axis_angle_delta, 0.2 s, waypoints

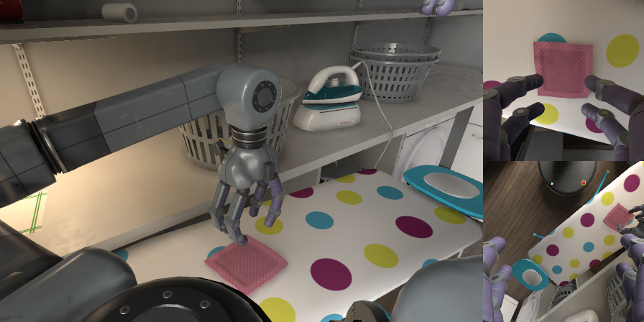R 449 -52 465, 0 0 -100, 0 100 0, 151, tips 22 -87 176, 22 87 176, -22 87 176, -22 -87 176. L 468 265 77, 0 1 -100, 82 -58 0, 54, tips 22 37 176, 22 -36 176, -22 -37 175, -22 36 176. Camera 15 187 464, 86 17 -47, 19 -98 -1

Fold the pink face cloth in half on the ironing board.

right position: 0.0 0.0 0.0
left position: 0.1 0.5 -4.5; rotation: -0.13 -0.05 -0.99 0.5; gripper: 5.5; thumb: 0.0 0.0 -0.1; index: 0.0 0.0 0.0; middle: 0.0 0.0 0.0; ring: 0.0 0.0 0.0
